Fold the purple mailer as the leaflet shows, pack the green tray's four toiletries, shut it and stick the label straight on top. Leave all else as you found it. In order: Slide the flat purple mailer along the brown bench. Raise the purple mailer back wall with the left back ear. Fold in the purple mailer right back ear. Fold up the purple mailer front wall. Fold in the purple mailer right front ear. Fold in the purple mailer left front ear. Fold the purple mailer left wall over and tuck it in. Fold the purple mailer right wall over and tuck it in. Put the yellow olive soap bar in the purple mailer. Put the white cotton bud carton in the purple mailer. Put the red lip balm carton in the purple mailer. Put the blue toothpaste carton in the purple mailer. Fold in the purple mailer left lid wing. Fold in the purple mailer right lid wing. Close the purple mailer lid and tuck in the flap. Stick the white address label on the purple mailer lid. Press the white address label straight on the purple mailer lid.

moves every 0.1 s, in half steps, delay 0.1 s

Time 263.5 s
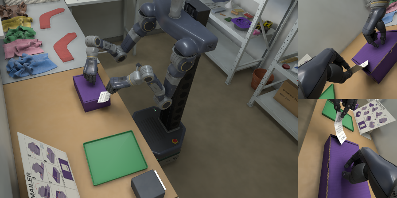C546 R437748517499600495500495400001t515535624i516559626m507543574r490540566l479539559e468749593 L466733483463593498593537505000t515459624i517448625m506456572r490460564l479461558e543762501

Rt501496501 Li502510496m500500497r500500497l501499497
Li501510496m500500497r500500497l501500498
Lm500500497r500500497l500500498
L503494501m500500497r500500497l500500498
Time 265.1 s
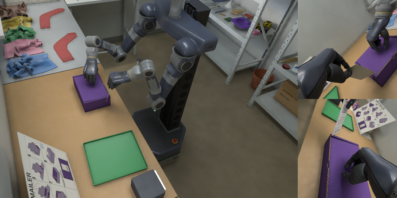C546 R437748517499600495500495400002t515534624i516559626m507543574r490540566l479539559e468749593 L467724483463593498593537505000t515459624i517448625m507455562r490457556l478459551e532758497

R492456517496500501500 L498496504501494504500
R481456529493502500500t500502500 L489490509502486513500
R464468547488504500500t500503500 L479486516501478521500
R444478565482504502500 L471484521503470527500
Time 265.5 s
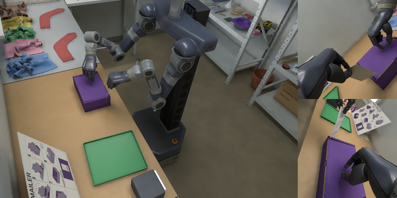C546 R434741522500600491499491400004t515532624i516559626m507543574r490540566l479539559e465747594 L464723484457590496589543512000t515459624i517448625m507455562r490457556l478459551e535760500

R432486575478506500500 L459488536503468529500
R429488578478506500500 L448498553498472525500
R436490570479506501500 L439508568495476522500
R447492558482504502500 L433514577494478520500
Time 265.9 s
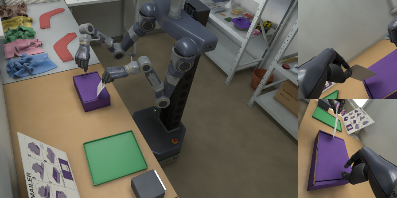C546 R418737539498597474494474404002t515534624i516559626m507543574r490540566l479539559e466748601 L452721495442579484573560531000t515459624i517448625m507455562r490457556l478459551e543762506

R467494538488502500500 L433518580493478519500
R487496516 L433516580493480519500
L441514570495482518500
L453510557495486515500
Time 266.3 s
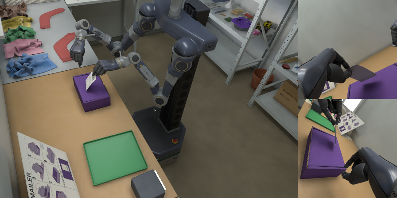C546 R413737544498595469494469405002t515534624i516559626m507543574r490540566l479539559e465747603 L438724510436571472561570537000t515459624i517448625m507455562r490457556l478459551e538761510

L471506536498490511500
L490502514
L500500500
hold
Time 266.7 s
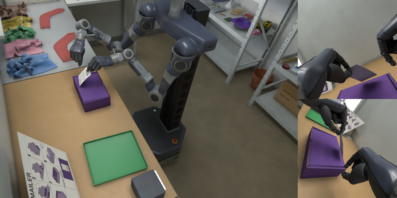C546 R413737543498595469494469405002t515534624i516559626m507543574r490540566l479539559e465747603 L432726516433567467554574539000t515459624i517448625m507455562r490457556l478459551e535760511

hold
hold
hold
R503498498 L503500498
hold
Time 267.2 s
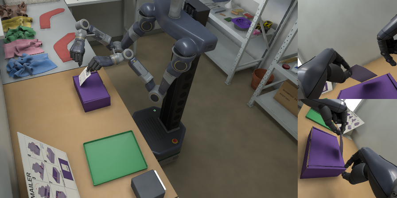C546 R413737543498595469493469405002t515534624i516559626m507543574r490540566l479539559e465747603 L432726516433567467555574539000t515459624i517448625m507455562r490457556l478459551e535760511

hold
hold
L502500499496494498500
L501500502492488495500
L501500502487482494500
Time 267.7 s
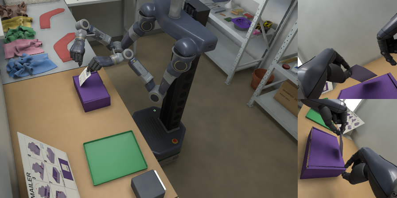C546 R413737543498595469494469405002t515534624i516559626m507543574r490540566l479539559e465747603 L432726516435567464554574540000t515459624i517448625m507455562r490457556l478459551e533759512

L501500502486480493500
L501500502487482494500
L501500502490486495500
L503498501493492497500
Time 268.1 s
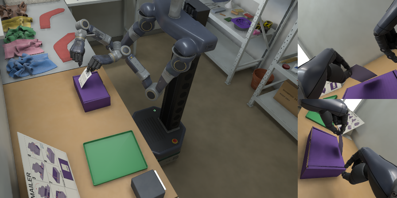C546 R413737543498595469494469405002t515534624i516559626m507543574r490540566l479539559e465747603 L432726516444565449552575540000t515459624i517448625m507455562r490457556l478459551e528757515

hold
hold
hold
L504518499
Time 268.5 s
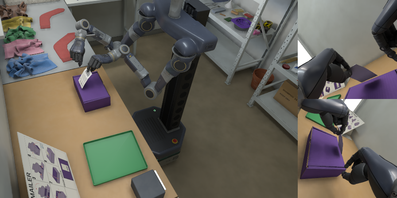C546 R413737543498595469494469405002t515534624i516559626m507543574r490540566l479539559e465747603 L432726516446565447552576539000t515459624i517448625m507455562r490457556l478459551e528757515

L508536502
L516540506
L524540511
L527538511
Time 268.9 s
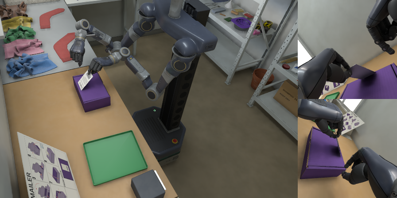C546 R413737543498595469494469405002t515534624i516559626m507543574r490540566l479539559e465747603 L435734517446565447552576539000t515459624i517448625m507455562r490457556l478459551e533759514

L524536511
L520534509
L516532506
L515528505
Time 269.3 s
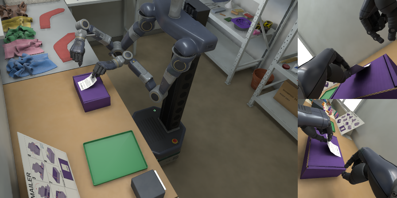C546 R413737543498595469494469405002t515534624i516559626m507543574r490540566l479539559e465747603 L439742519445565447552576539000t515459624i517448625m507455562r490457556l478459551e538761512

L512526504
L508516502
hold
hold
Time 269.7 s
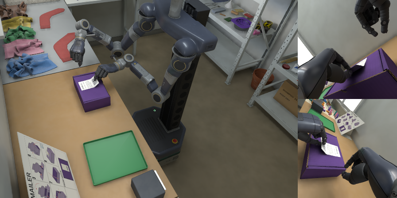C546 R413737543498595469494469405002t515534624i516559626m507543574r490540566l479539559e465747603 L440746520445565447552576539000t515459624i517448625m507455562r490457556l478459551e540761512

hold
R508502476506496501500 L504498499
R514506448513492501500 L507498500
R517508424517490501500 L507500500
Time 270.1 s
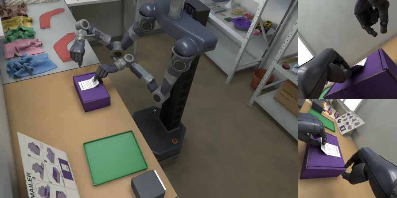C546 R414737540498596472496472404002t515534624i516559626m507543574r490540566l479539559e464746601 L440746520446565447552576539000t515459624i517448625m507455562r490457556l478459551e541761512

R521510408522488500500
R523512399523484502500
R522514402522484500500
R522520416517490501500
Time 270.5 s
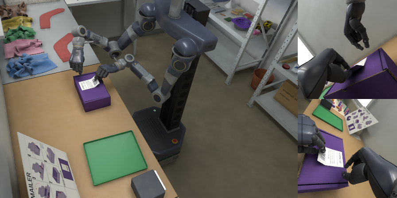C546 R418741518501599490507490401002t515534624i516559626m507543574r490540566l479539559e457739590 L441746520446565447552576539000t515459624i517448625m507455562r490457556l478459551e541761512

R521524436511494502500
R518528457
R512528475500498500500
R510528489
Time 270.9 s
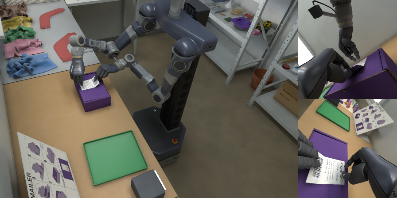C546 R421746508500600495510495401002t515534624i516559626m507543574r490540566l479539559e457738585 L441746520446565447552576539000t515459624i517448625m507455562r490457556l478459551e541761512

R505522497 Lt501491497i502508497l500499500
R503520501
hold
R502518499
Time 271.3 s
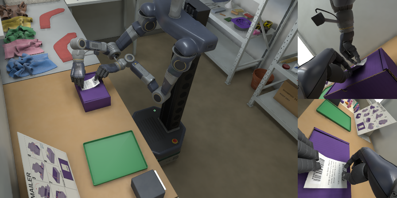C546 R422748508500600495511495401002t515535624i516559626m507543574r490540566l479539559e458738585 L441746520445565447552576539000t516459624i518448625m507455562r490457556l478458551e541761511

R503516498
R506502501
R511488502e495498508
R525484510
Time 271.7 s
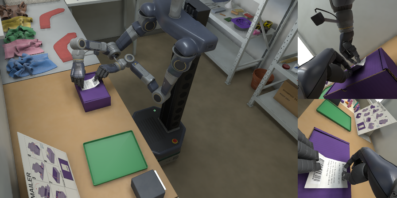C546 R422747508501600495511495401002t515534624i516559626m507543574r490540566l479539559e457738586 L441746520446565447552576539000t516459624i518448625m507455562r490457556l478458551e541761512

R536486519
R539496520
R534504516
R523514509
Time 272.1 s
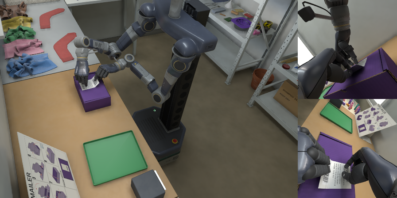C546 R430746511500600495511495401002t515534624i516559626m507543574r490540566l479539559e461742588 L441746520445565447552576539000t516458624i518448625m507455562r490457556l478458551e541761511

R509520503
R503520501
R503522501
R504522499
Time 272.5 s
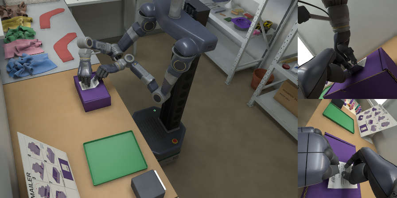C546 R431748512500600494510494401001t515535624i516559626m507543574r490540566l479539559e462744589 L441746520446565447552576539000t516459624i518448625m507455562r490457556l478458551e541761511

R503522498
Rt500498501
hold
hold
Rt500497502 L500496500t500495498i500505498
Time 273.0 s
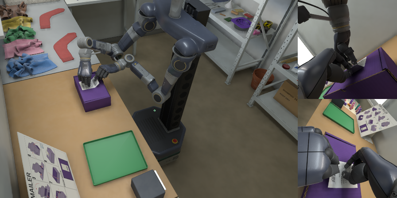C546 R431748512500600494510495401001t515536624i516559626m507543574r490540566l479539559e462743589 L441746520446565447552576539000t516459624i518448625m507455562r490457556l478458551e541761511

L497496499t500501500i500501500
L496496498t500502500i500498500
Rt500496501 L496498498t500503500i500497500
Lt501503500i500495500
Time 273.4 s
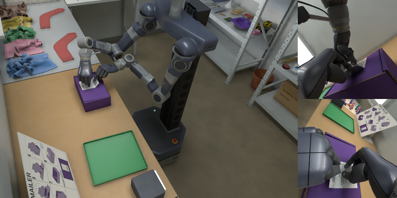C546 R431748512500600495510495401001t515536624i516559626m507543574r490540566l479539559e462743589 L440746520446565447552576539000t515461624i518446625m507455562r490457556l478458551e540761512

L499500498t501508500i499493500m500500502r500501502l500501501
Rt500495501 Lt501509500i499493500m500501507r500504504l501502505
Lt501509501m500502507r500501505l500501503
Lt501506501i499497501m500500503r500501503l501502505
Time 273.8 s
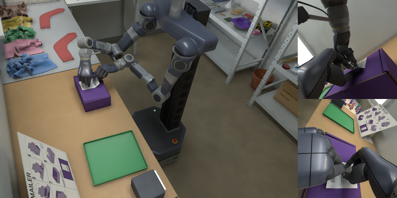C546 R431748512500600495510495401001t515535624i516559626m507543574r490540566l479539559e462743589 L440746520446565447552576539007t515469624i517438625m507456568r490460560l478460554e540761512

Lt501504501m500501504r500499504l501501504
Li499500500m500501504
Lt501501501r500499503
L502498499m500500502r500500502l500500502
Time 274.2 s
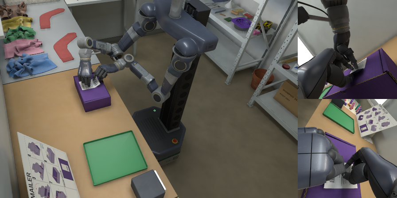C546 R431748512500600495510495401001t515535624i516559626m507543574r490540566l479539559e462743589 L440746520445565447552576539009t514472624i516437625m507457572r490459564l479461558e540761512

Rt500495502 L504496499t501500500m500499502
L508496502t501499500r500501501
L512496504r500501501
L516496506t500498499
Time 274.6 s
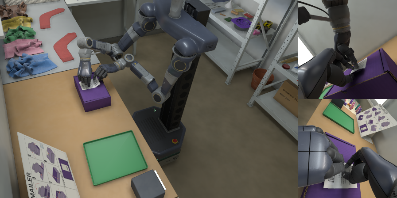C546 R431748512500600495510495401002t516535625i516559626m507543574r490540566l479539559e462743589 L441746520446565447552576539009t517471625i516438625m507457574r490460566l479461560e541761511

L519494507t499498499
L523492509t497498499
Rt498495501 L523492509
Rt495495501 L517492508t496499499
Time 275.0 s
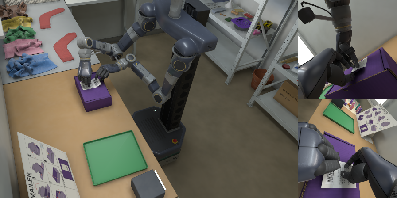C546 R431748512500600495510495401002t518535625i516559626m507543574r490540566l479539559e462743589 L445745521445565447552576539007t515469624i516438625m507457574r490460566l479461560e542762511

R500524500500500500500t494495501
hold
Rt495494500 L499502498
Rt494494500 Lt501500500
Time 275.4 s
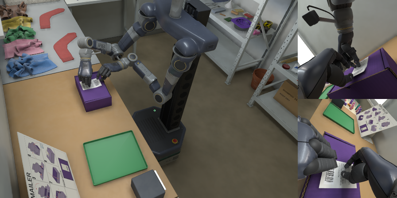C546 R431748512500600495510495401002t517535625i516559626m507543574r490540566l479539559e462743589 L445745521445565447552576539007t514469624i516438625m507457574r490460566l479461560e543762511

L508498497t500510500i499490500
L524494494t500514500i499486500
Rt495495501i500499500 L536486481
Rt498502499i501495498m500500499r500500499 L537476462i500494500
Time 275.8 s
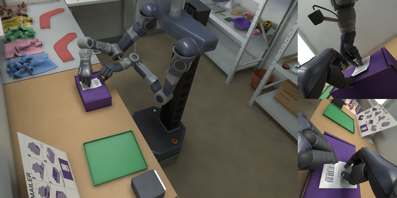C546 R431748512500600494510494401002t517534624i516559626m507543574r490540566l479539559e462743589 L450743520445565447552576539025t515481624i515425625m507456574r490460566l479461560e546763510

Rt498507498i501491497m500500497r500500497l501500498 L537474443502504496500
Rt499508498i501491497 L539474432505514490500
Rt499511497i502490496m500500497r500500497l501501497 L536476427508524483500
Rt499512496i502492496m500500497r500500497 L531482430510534479500
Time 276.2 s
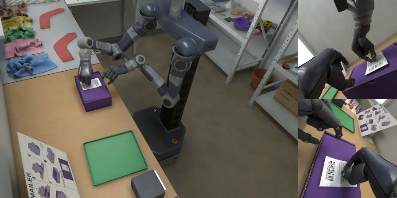C546 R431748513500600495510495401000t518538622i517550623m507543571r490540563l479539557e462744589 L458738507446571455562570536028t514483624i515424625m507456574r490460566l479461560e559764506

R503510493500500500500t498509497i501494497m500500497r500500497l500500498 L525488436510536479500
R507494496500502500500t498507498i500495498m500500497r500500497l500500498 L523490444510536479500
R512480500i500496498m500500497r500500497l500500498 L521490448510534479500
R524476508498502501500t498495503i498509503m500500506r500500504l500500504 L522488452510534479500
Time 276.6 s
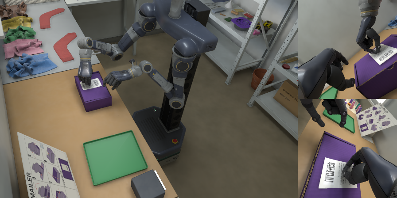C546 R432746512500600495509495401000t517540622i517551623m507544567r490540559l479540554e462743589 L463736492450584478581554521028t515483624i515423625m507456574r490460566l479461560e565764507

R537482516 L522488457509534480500
R541494519i499507502 L521490455510536479500
R538502518r500500502l500500502 L519492452512538478500
R528514513t500499500r500500502 L516490456510536482500
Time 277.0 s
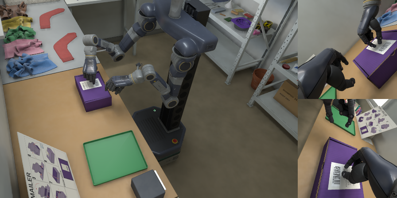C546 R440746516500600494509494401002t515535625i516559625m507544574r490540564l479539559e465747591 L468734482460592496592540501028t515483624i515423625m507456574r490460566l479461560e548763505

R513522506 L515492464507530486500
R506524501 L510494479505518490500
R504522502 L506498494
R502522503
